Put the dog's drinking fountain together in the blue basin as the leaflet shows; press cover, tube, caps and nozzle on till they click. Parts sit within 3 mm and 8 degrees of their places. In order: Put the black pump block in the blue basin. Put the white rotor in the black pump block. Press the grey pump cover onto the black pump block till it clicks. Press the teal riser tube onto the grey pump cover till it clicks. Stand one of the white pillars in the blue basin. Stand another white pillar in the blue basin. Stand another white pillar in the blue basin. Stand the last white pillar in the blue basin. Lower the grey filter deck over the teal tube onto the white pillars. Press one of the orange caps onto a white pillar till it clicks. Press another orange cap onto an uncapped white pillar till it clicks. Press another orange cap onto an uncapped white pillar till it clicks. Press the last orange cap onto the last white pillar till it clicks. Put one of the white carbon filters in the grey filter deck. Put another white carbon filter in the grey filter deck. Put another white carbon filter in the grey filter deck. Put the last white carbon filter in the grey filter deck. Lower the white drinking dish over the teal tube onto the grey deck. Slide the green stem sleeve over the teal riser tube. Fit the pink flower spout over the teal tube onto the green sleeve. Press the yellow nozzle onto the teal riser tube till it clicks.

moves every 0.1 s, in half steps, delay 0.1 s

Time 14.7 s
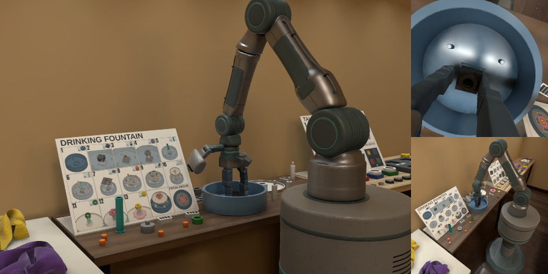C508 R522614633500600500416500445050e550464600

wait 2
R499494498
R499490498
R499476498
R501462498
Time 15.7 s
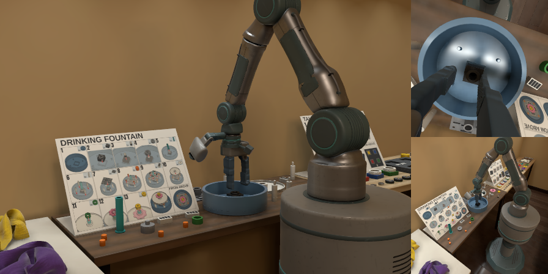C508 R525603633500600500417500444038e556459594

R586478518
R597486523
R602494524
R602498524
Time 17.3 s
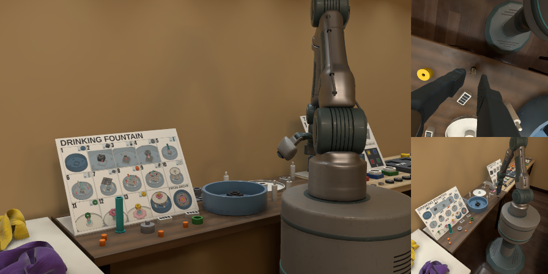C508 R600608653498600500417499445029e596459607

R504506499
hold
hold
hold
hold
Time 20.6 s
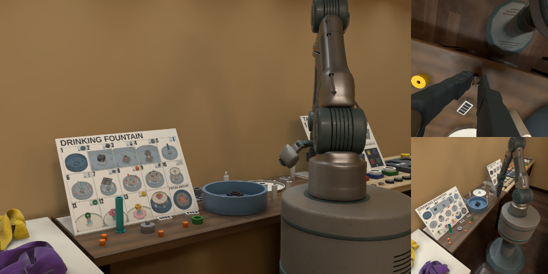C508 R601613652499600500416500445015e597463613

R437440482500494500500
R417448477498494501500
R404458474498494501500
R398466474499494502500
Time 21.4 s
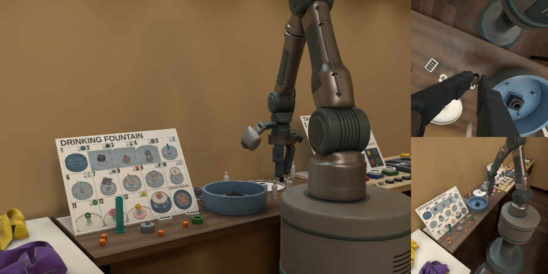C508 R564596644500600500422500438015e580452594

R393490471499492502500
R393496473499494502500
R396504474499494504500
R404510476499494504500
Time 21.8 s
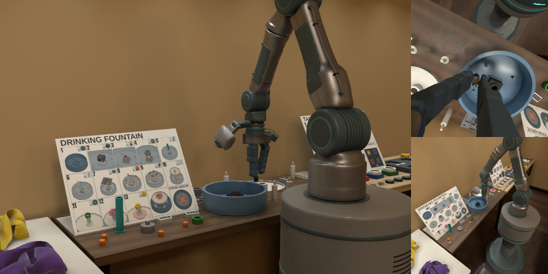C508 R541595638499600499425499434015e570453591

R424522479499494502500
R444532484499496502500
R469528492
R489518497
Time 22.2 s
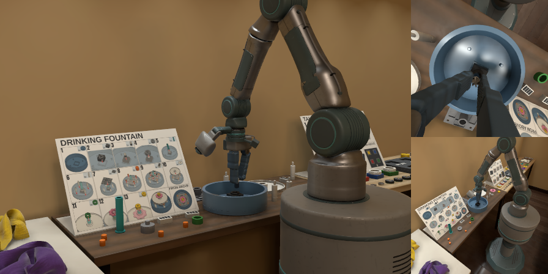C508 R526600634498600499427498431015e560456593

hold
hold
hold
hold
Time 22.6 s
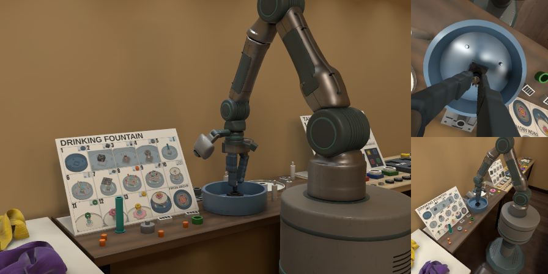C508 R525602634498600499428497431015e558457594

hold
hold
R502500499
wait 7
R501500498
R501502498
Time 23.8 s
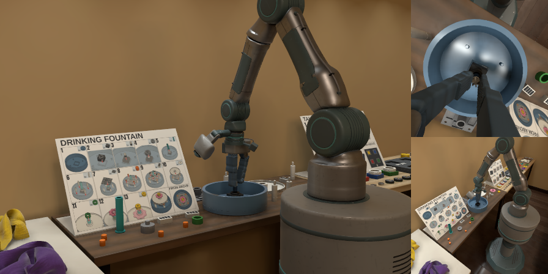C508 R525602634497600499428497431015e558458594

R501506498
R499506498
R499506498
R499506498
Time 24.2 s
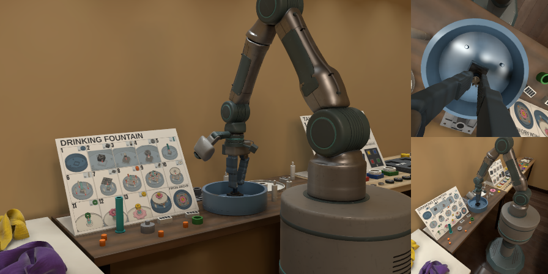C508 R525603634498600499428497431015e557458595

R501508498
R502508499
R502508499
R501506498
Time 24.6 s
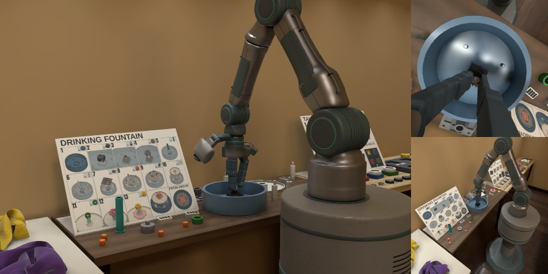C508 R525605634497600499428497431015e556459597

R501506498
R499504498
R500502500
hold
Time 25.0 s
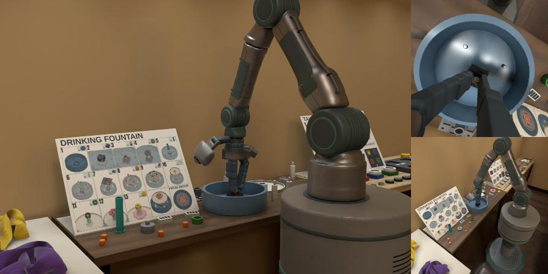C508 R525607634497600499428497431015e556460598

hold
hold
R501498498500500500510
hold
hold
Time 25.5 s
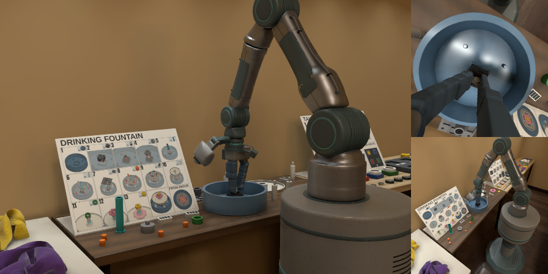C508 R525607634497600499428497431017e555461598

hold
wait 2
R499494498
R499490496500500500530
R494478491
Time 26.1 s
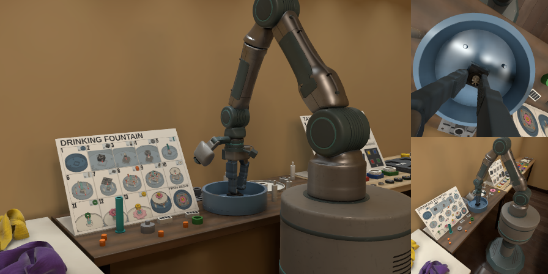C508 R525607634498600499428497431025e556460598

R486468485
R469468469
R450472451
R434480439
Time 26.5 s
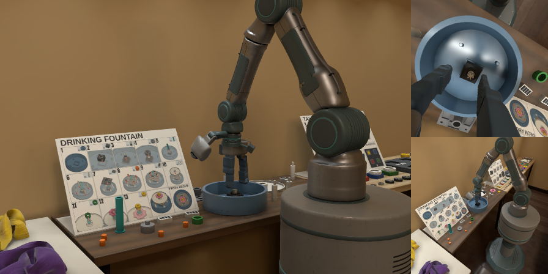C508 R521602631497600499427497431055e556458593

R428488432500500500500
R425496429
R423500430500500500500
R423504430
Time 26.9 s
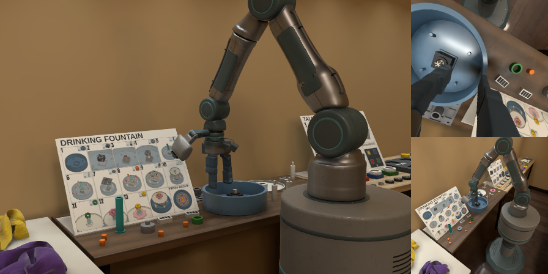C508 R506599617498600499427498431055e550457584

R422506428500500500500
R425508429
R425508429
R425510429
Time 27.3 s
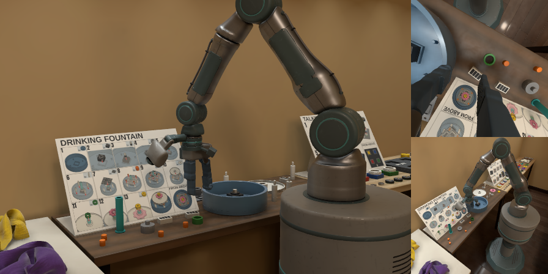C508 R489601602499600500427500431055e540460577

R423510430501500502500
R425510431
R425512431
R431512436498498501500
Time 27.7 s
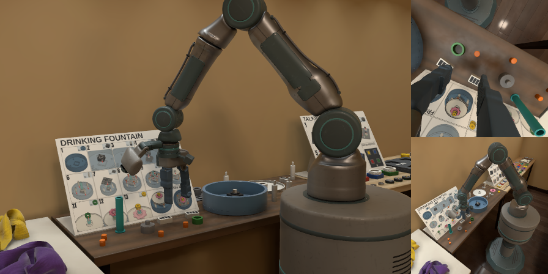C508 R472603587499600501427500431055e530465570

R436514441
R447514450500500500500
R458514460
R474512474
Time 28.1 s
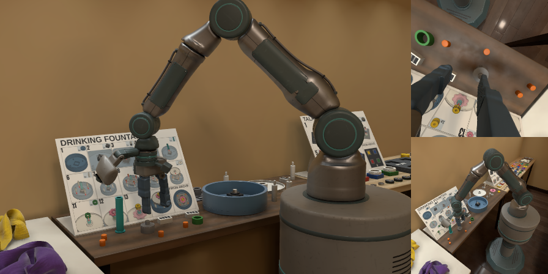C508 R458607574500600501428501431055e521471563

R489508489
R497502497
hold
hold
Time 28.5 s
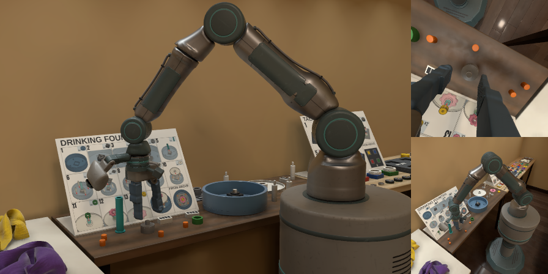C508 R454609571500600501427501431055e518474562

hold
hold
hold
R504496501
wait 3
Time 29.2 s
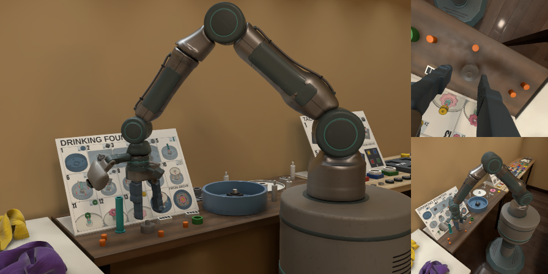C508 R454609571500600501428501431055e518474562

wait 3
R502510499
R504524501
R504536501
R505540503
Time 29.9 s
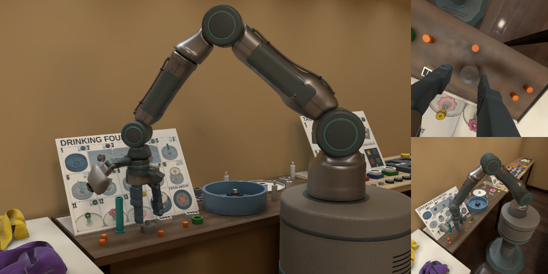C508 R455613571500600501428501431055e516475562

R505530503
R505514503
hold
hold
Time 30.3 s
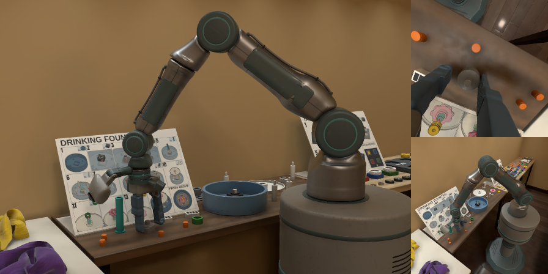C508 R455619571500600501428501431055e513479563

hold
R502496499500500500460
R502496499500500500460
R502498499500500500460
hold
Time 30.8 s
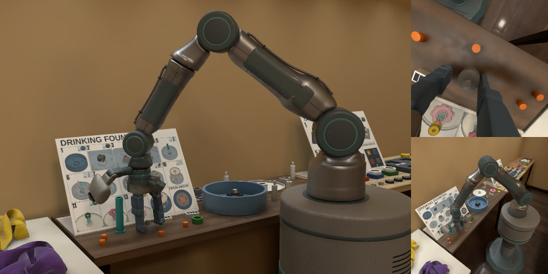C508 R455618571500600501428501431047e513479563

R502498499501500502460
hold
R502498499500500500500
hold
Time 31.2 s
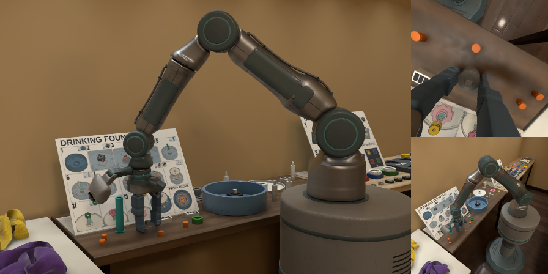C508 R455618571500600501428500431040e513479563

hold
R505486503
R510474508
R526460520
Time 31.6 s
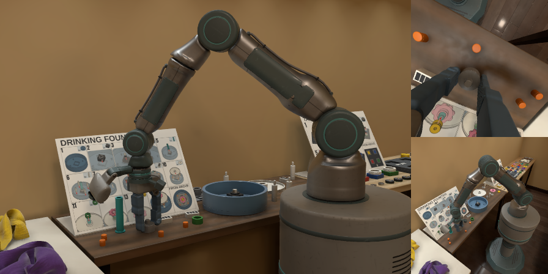C508 R455617572500600501428500431040e514478563

R543454536
R560452554
R574456565
R579462570
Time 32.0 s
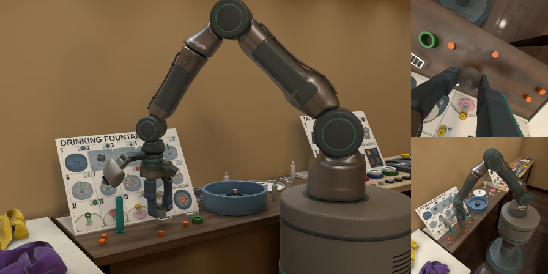C508 R465608581499600501428500431040e522470566

R581468571
R581472571
R584474573
R584476573
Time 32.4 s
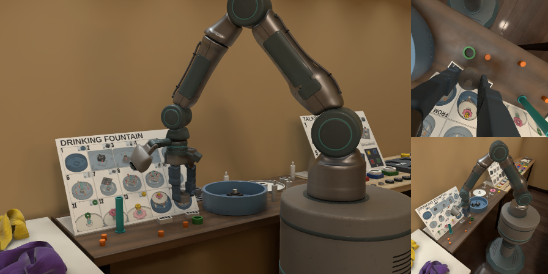C508 R482602596499600501428500431040e535462573

R584478575
R582480575
R584484575
R584488575
